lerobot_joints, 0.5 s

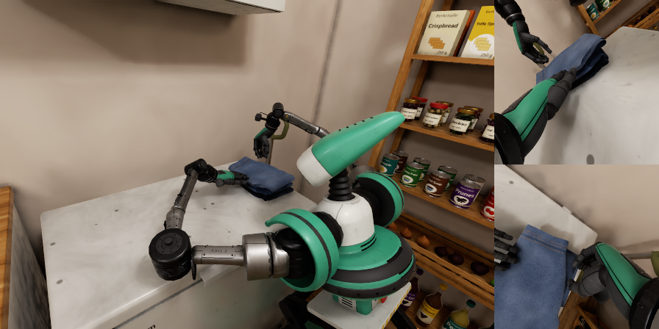R joints 130 37 -81 82 -87 98 -131, 599 -129 968, -35 9 -93, 94 0 -35, 29, tips 15 25 124, 21 67 125, 4 70 125, -12 69 121, -28 72 109. L joints 102 58 -71 103 124 -63 -46, 539 96 867, 3 -27 -96, -8 96 -28, 30, tips 56 -104 74, 27 -144 97, 4 -153 102, -18 -145 97, -39 -121 88. Torso joints 82. Base. Camera -138 620 1420, 67 -60 -44, -64 -77 8
{"right_j1.pos": 129.9, "right_j2.pos": 36.6, "right_j3.pos": -80.7, "right_j4.pos": 82.1, "right_j5.pos": -86.8, "right_j6.pos": 97.6, "right_j7.pos": -130.9, "right_grip.pos": 30, "right_thumb_x.pos": 15.2, "right_thumb_y.pos": 24.9, "right_thumb_z.pos": 123.9, "right_index_x.pos": 21.1, "right_index_y.pos": 67.0, "right_index_z.pos": 125.1, "right_middle_x.pos": 3.9, "right_middle_y.pos": 70.4, "right_middle_z.pos": 125.2, "right_ring_x.pos": -12.1, "right_ring_y.pos": 69.0, "right_ring_z.pos": 121.4, "right_little_x.pos": -27.8, "right_little_y.pos": 71.9, "right_little_z.pos": 109.4, "left_j1.pos": 102.5, "left_j2.pos": 58.1, "left_j3.pos": -70.5, "left_j4.pos": 103.5, "left_j5.pos": 123.8, "left_j6.pos": -62.5, "left_j7.pos": -46.0, "left_grip.pos": 31, "left_thumb_x.pos": 55.7, "left_thumb_y.pos": -103.9, "left_thumb_z.pos": 74.1, "left_index_x.pos": 26.6, "left_index_y.pos": -143.8, "left_index_z.pos": 96.6, "left_middle_x.pos": 4.2, "left_middle_y.pos": -153.5, "left_middle_z.pos": 101.7, "left_ring_x.pos": -18.0, "left_ring_y.pos": -145.1, "left_ring_z.pos": 97.1, "left_little_x.pos": -39.2, "left_little_y.pos": -120.7, "left_little_z.pos": 88.2, "t1.pos": 82.1, "forward.pos": 0.0, "left.pos": 0.0, "turn_left.pos": 0.0}

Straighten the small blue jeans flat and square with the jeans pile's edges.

{"right_j1.pos": 129.9, "right_j2.pos": 37.1, "right_j3.pos": -81.0, "right_j4.pos": 84.0, "right_j5.pos": -90.7, "right_j6.pos": 93.9, "right_j7.pos": -130.8, "right_grip.pos": 26, "right_thumb_x.pos": 14.7, "right_thumb_y.pos": 26.4, "right_thumb_z.pos": 124.4, "right_index_x.pos": 21.0, "right_index_y.pos": 67.0, "right_index_z.pos": 125.7, "right_middle_x.pos": 3.9, "right_middle_y.pos": 67.5, "right_middle_z.pos": 125.7, "right_ring_x.pos": -12.1, "right_ring_y.pos": 67.4, "right_ring_z.pos": 121.4, "right_little_x.pos": -27.8, "right_little_y.pos": 69.6, "right_little_z.pos": 109.4, "left_j1.pos": 102.8, "left_j2.pos": 57.7, "left_j3.pos": -71.0, "left_j4.pos": 103.3, "left_j5.pos": 123.1, "left_j6.pos": -63.2, "left_j7.pos": -45.5, "left_grip.pos": 15, "left_thumb_x.pos": 55.2, "left_thumb_y.pos": -104.0, "left_thumb_z.pos": 74.4, "left_index_x.pos": 26.6, "left_index_y.pos": -142.6, "left_index_z.pos": 97.0, "left_middle_x.pos": 4.9, "left_middle_y.pos": -145.8, "left_middle_z.pos": 109.7, "left_ring_x.pos": -18.1, "left_ring_y.pos": -145.0, "left_ring_z.pos": 97.3, "left_little_x.pos": -40.2, "left_little_y.pos": -122.5, "left_little_z.pos": 85.3, "t1.pos": 81.9, "forward.pos": 0.0, "left.pos": 0.0, "turn_left.pos": 0.0}
